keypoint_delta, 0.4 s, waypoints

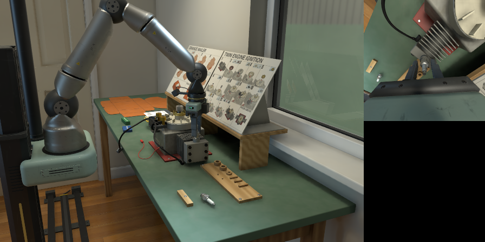R 53 403 1199, 0 100 0, 37 0 93, 33. Base. Camera 539, 0 29 96, 100 0 0

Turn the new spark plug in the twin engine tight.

R500500500546499503453499497 B500500500
